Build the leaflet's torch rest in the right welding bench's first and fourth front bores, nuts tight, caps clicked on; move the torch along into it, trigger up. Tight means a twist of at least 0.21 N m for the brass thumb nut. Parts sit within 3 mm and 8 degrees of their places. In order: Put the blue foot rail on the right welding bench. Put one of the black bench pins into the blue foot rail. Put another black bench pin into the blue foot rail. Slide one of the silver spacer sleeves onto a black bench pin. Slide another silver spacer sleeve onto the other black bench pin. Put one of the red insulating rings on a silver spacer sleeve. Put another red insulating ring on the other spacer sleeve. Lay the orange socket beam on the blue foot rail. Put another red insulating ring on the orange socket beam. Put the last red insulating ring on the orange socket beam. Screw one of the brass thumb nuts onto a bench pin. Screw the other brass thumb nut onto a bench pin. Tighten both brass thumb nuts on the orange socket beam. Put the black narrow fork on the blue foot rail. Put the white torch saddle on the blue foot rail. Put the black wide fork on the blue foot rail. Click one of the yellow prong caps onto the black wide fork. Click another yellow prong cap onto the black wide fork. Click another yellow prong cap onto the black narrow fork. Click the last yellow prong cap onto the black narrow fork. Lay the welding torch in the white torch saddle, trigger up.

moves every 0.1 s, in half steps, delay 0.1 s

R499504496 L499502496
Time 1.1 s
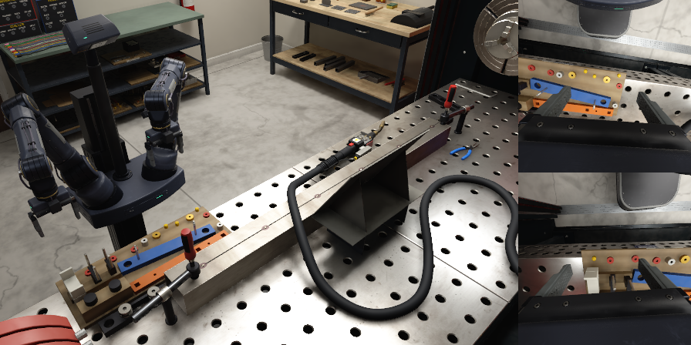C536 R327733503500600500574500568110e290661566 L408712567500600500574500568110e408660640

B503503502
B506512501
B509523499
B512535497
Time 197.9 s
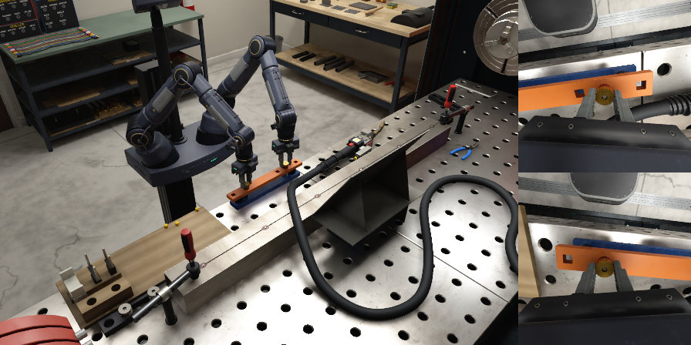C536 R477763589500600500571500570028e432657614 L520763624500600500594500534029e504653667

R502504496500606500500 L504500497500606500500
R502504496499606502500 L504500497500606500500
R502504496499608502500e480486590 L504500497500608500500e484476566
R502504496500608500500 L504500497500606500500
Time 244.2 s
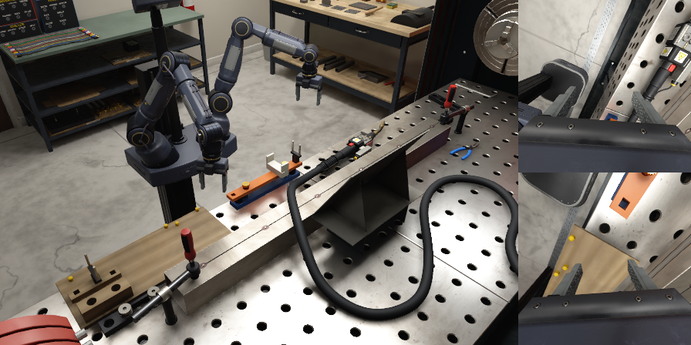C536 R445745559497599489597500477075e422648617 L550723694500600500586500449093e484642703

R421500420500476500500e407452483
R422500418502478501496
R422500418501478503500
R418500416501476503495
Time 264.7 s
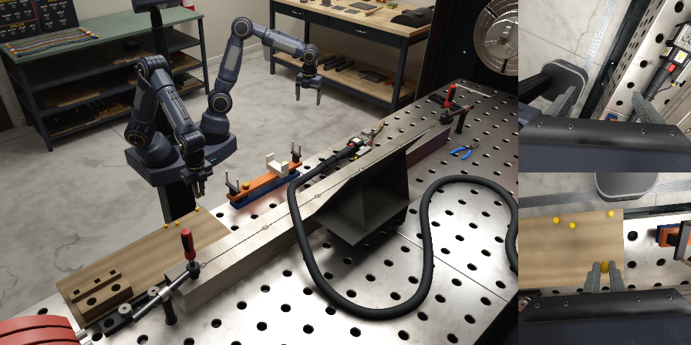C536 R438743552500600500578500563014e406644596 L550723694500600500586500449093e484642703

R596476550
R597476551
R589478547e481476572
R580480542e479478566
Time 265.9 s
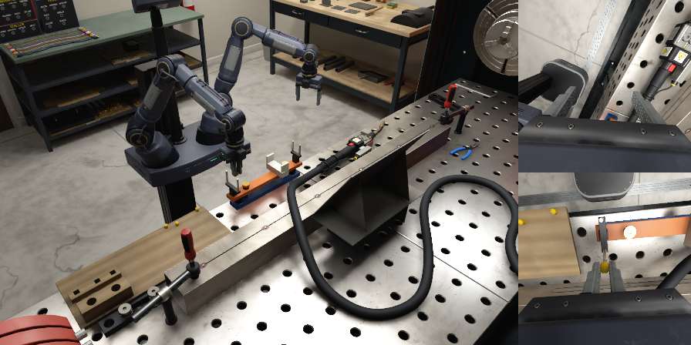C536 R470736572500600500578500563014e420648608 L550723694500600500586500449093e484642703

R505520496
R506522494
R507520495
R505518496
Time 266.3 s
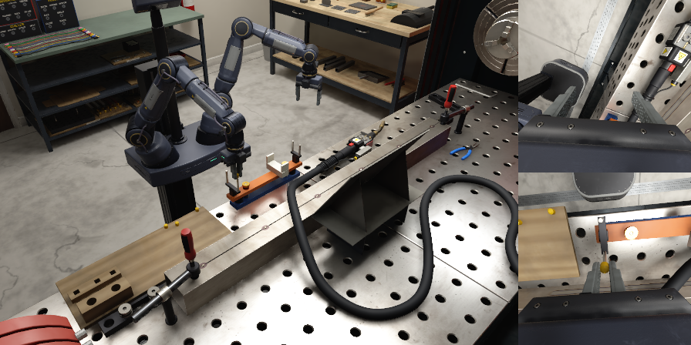C536 R470740572500600500578500563014e421649608 L550723694500600500586500449093e484642703

R505514496
R505508496
hold
hold
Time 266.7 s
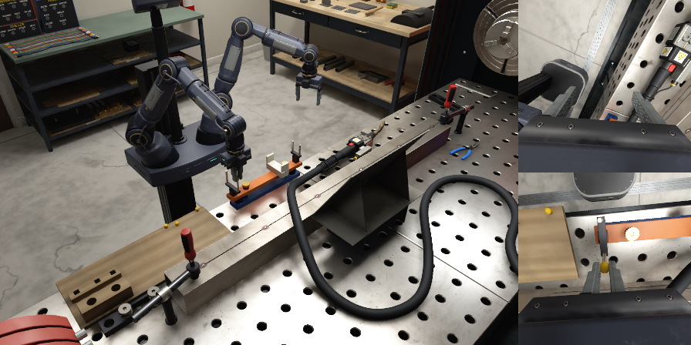C536 R470742572500600500578500563014e423650608 L550723694500600500586500449093e484642703

hold
hold
hold
R508498493
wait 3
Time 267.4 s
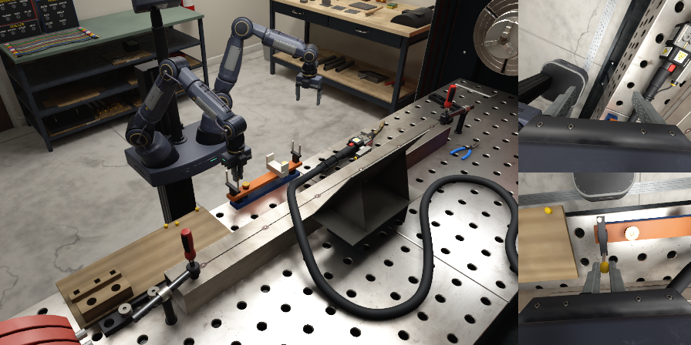C536 R470742572500600500578500563014e423650607 L550723694500600500586500449093e484642703

R505506496
R505510496
R505514496
R506512494
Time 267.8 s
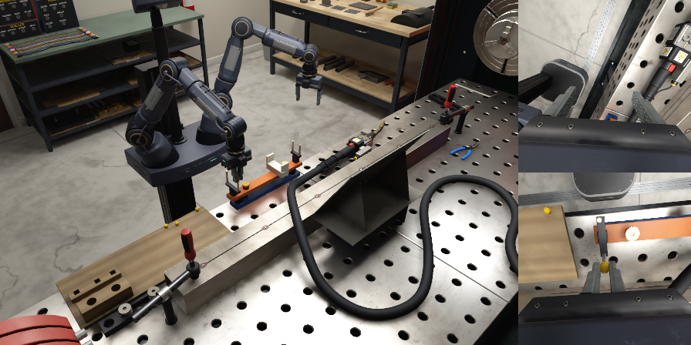C536 R470743572500600500578500563014e423651607 L550723694500600500586500449093e484642703

R505506496
R504498497
R504492497
R505486496
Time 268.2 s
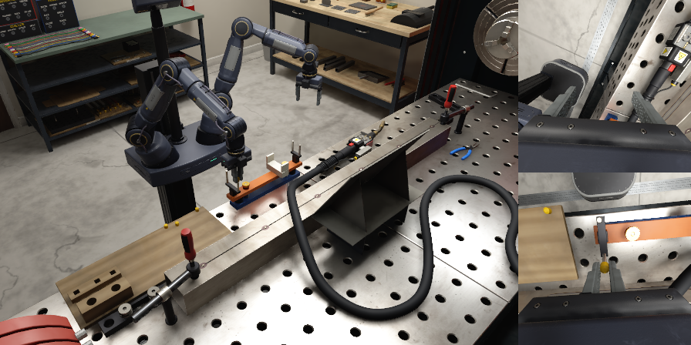C536 R470743572500600500578500563014e423651607 L550723694500600500586500449093e484642703

R506488494
hold
hold
hold
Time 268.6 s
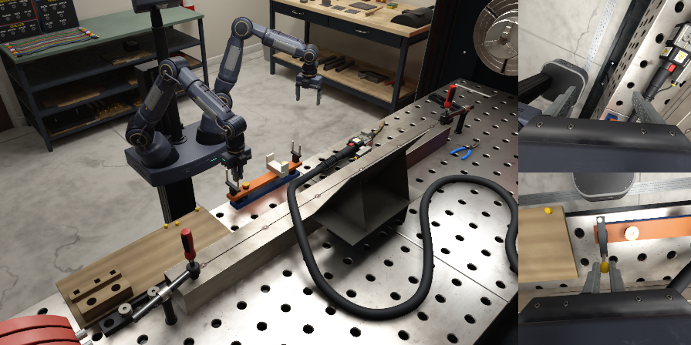C536 R470742572500600500578500563014e423650607 L550723694500600500586500449093e484642703

R506504494
R506510494500500500510
R505508496
R505502496
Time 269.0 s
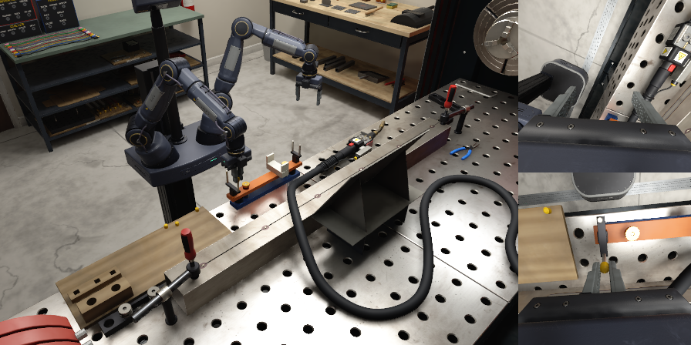C536 R470743572500600501578499563014e423651607 L550723694500600500586500449093e484642703

hold
hold
hold
R503484495
R499470493
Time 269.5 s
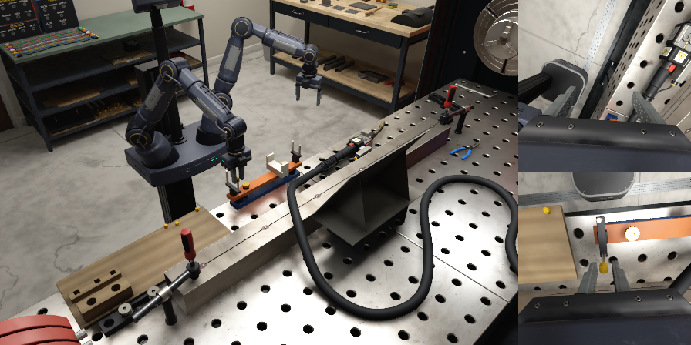C536 R470743572500600501578499563024e423651607 L550723694500600500586500449093e484642703

R476460485
R452464476
R431494469e399442534
R417524464499500502500
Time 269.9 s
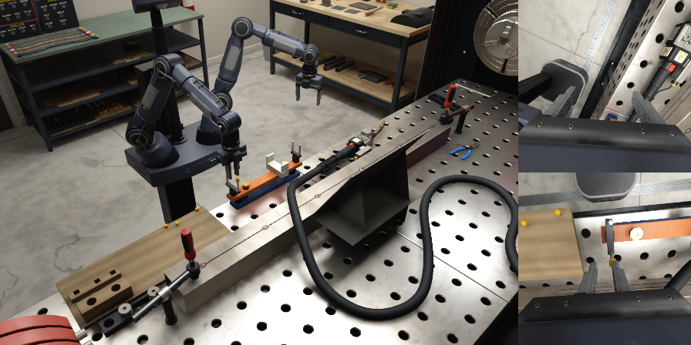C536 R464736570500600501577499563024e417646607 L550723694500600500586500449093e484642703

R412538461
R408540460497502501503
R409540461
R410540460
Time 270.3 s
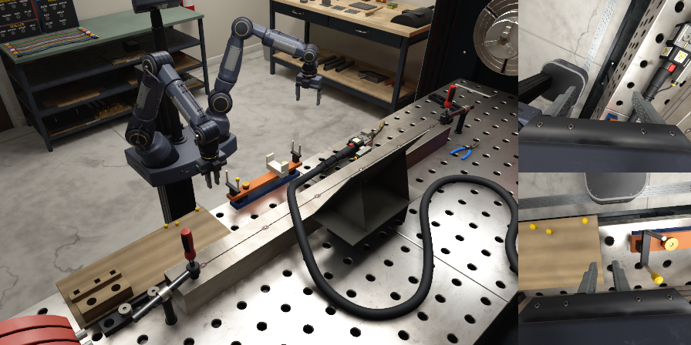C536 R445743563500600500578499563024e408643603 L550723694500600500586500449093e484642703

R411540458
R409540459498500504500
R409540459
R409542459e421474507
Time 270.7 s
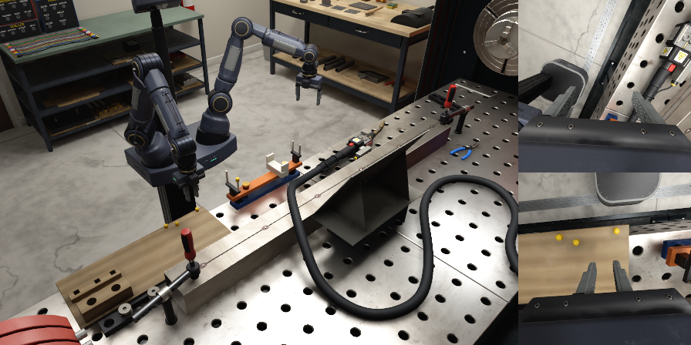C536 R424752556500600500578500563027e401642595 L550723694500600500586500449093e484642703

R413538459e424476509
R418536462
R435528469
R461516476
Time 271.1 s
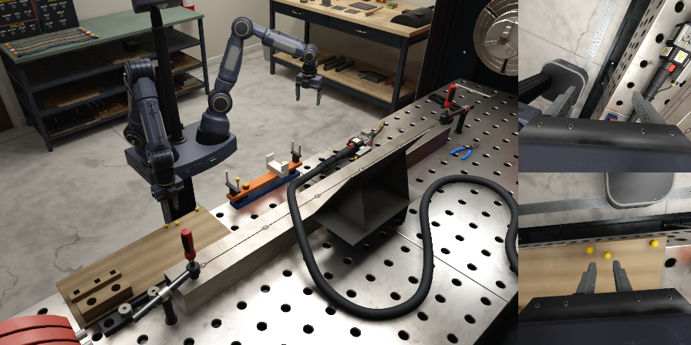C536 R405761550500600500578500563027e396644587 L550723694500600500586500449093e484642703

R479508484
hold
hold
hold
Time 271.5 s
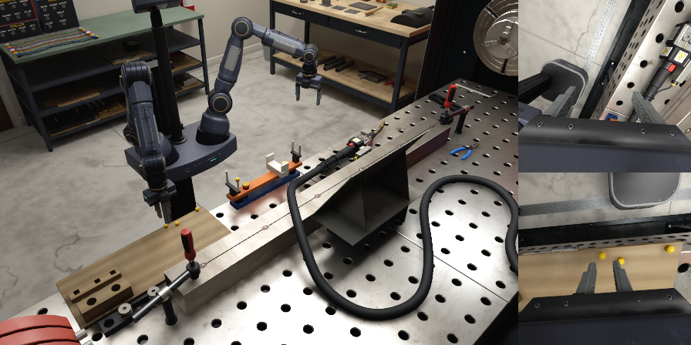C536 R400763548500600500578500563027e394645584 L550723694500600500586500449093e484642703

hold
hold
R497502489
hold
R497502489
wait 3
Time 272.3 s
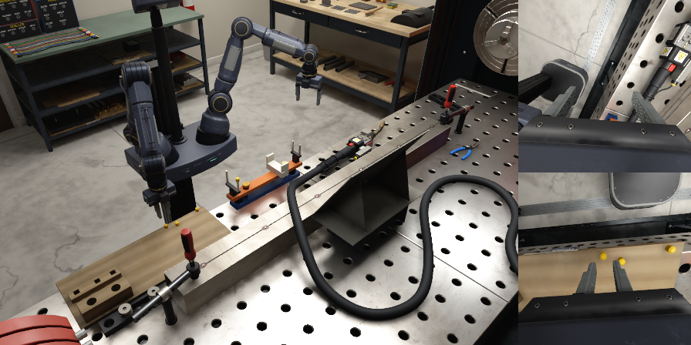C536 R400764548500600500578500563027e394645584 L550723694500600500586500449093e484642703

R499510490
R497524489
R498538487500498500500
R498550487
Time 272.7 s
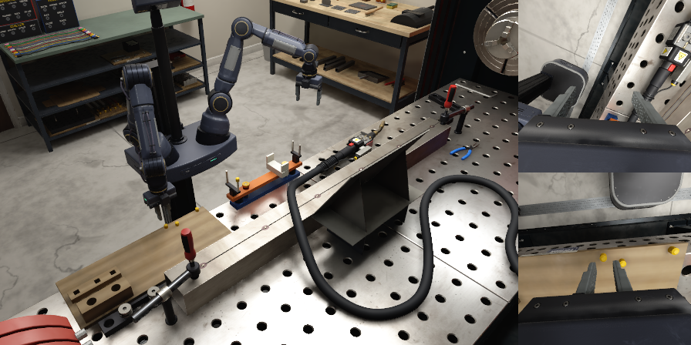C536 R400767548500600500578500563027e395646582 L550723694500600500586500449093e484642703

R499550490
R498542492
R498532492
R499522493
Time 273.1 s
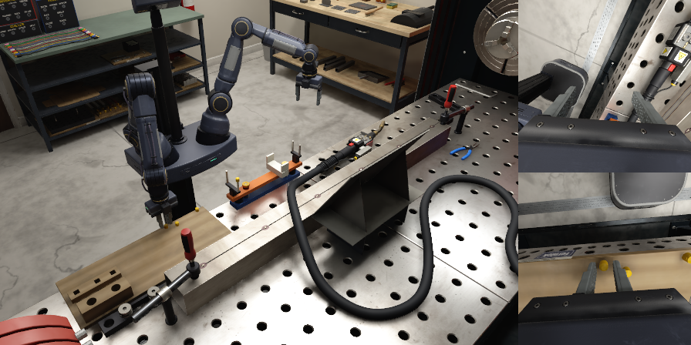C536 R400777547500600500577500564027e398651575 L550723694500600500586500449093e484642703

R499512493
hold
hold
R499502493500500500473
hold
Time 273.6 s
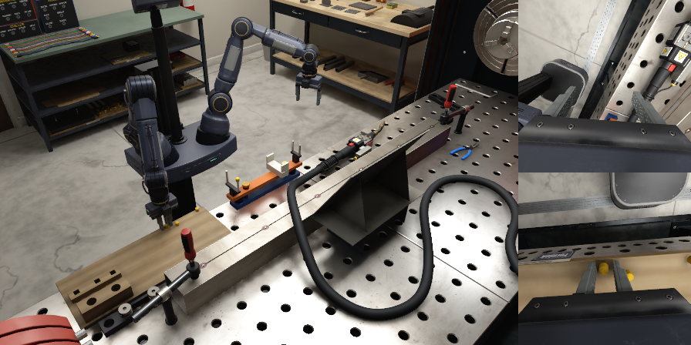C536 R400779547500600500577500564027e399653573 L550723694500600500586500449093e484642703

hold
hold
hold
hold
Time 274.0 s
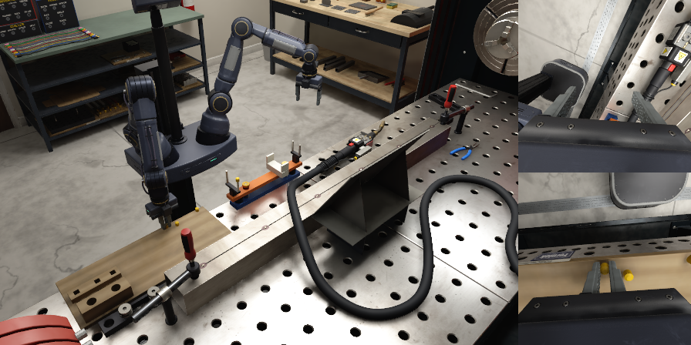C536 R400779547501600500577499564014e398653573 L550723694500600500586500449093e484642703

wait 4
R499502490
hold
hold
hold
R499488493
R501470494
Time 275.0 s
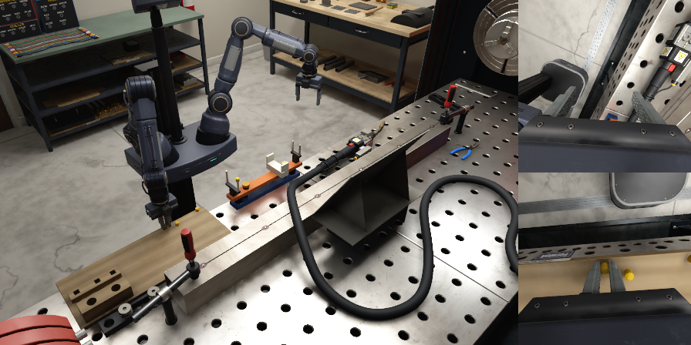C536 R400779547501600500577499564014e398653573 L550723694500600500586500449093e484642703

R516450504
R535438515499502502500
R557440529498502504500
R572452540e474444609
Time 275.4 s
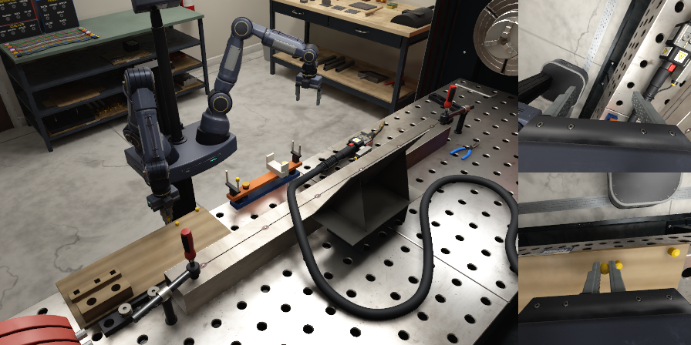C536 R404768549501600500577499563014e397647582 L550723694500600500586500449093e484642703

R578456541e472452605
R582454543
R582454543
R583454544
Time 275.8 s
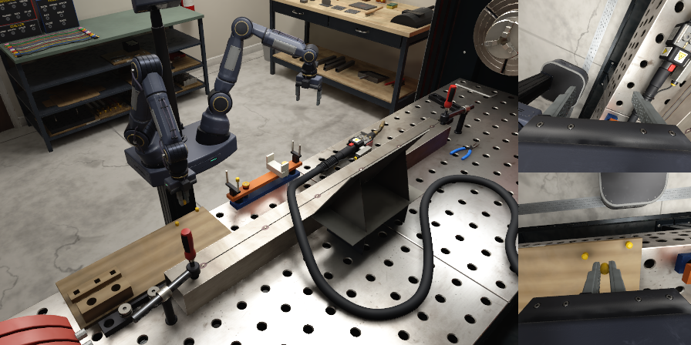C536 R420758560500600500578500563014e402642596 L550723694500600500586500449093e484642703

R582454545
R582454545
R584454546
R584454546
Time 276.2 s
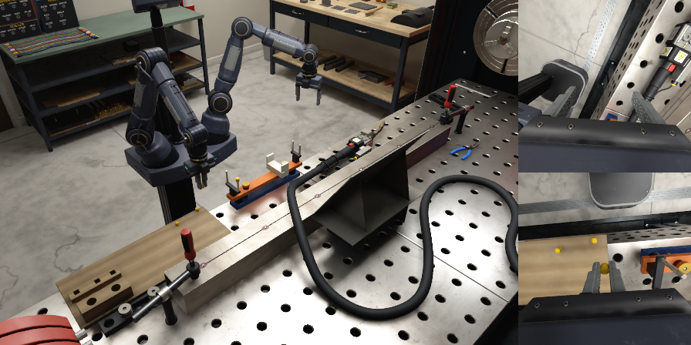C536 R437747572499600500577501563014e404640607 L550723694500600500586500449093e484642703

R581454547e453478572
R576458544501500498500e453478568
R556470531
R539480517
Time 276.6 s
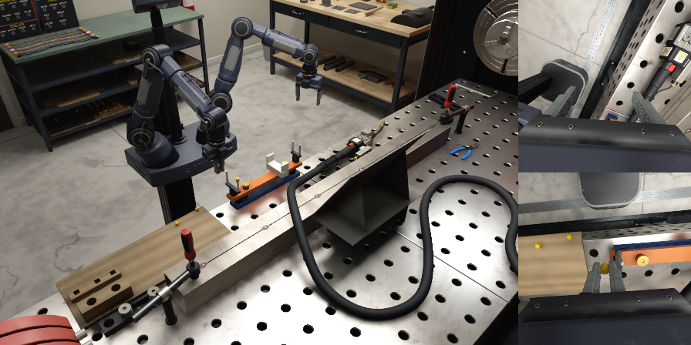C536 R454738583500600500577500563014e408641616 L550723694500600500586500449093e484642703

R522490505
hold
hold
R505500496
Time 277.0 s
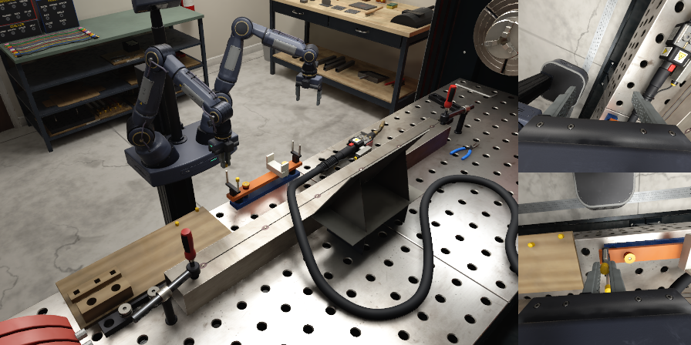C536 R458735586500600500577500563014e409641617 L550723694500600500586500449093e484642703

hold
R506500497
R507498499
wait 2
R506500494
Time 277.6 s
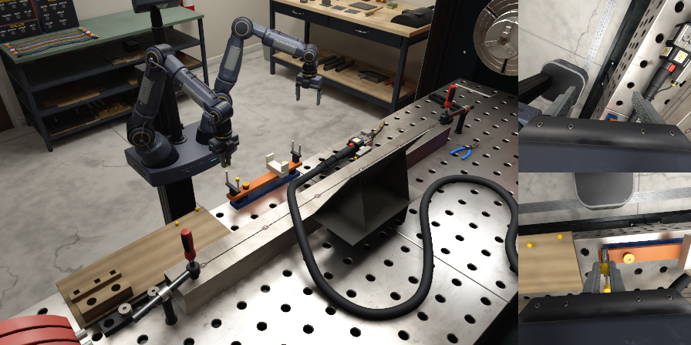C536 R459735586500600500577500563014e409641617 L550723694500600500586500449093e484642703

hold
R505506496
R504516497
R504524497
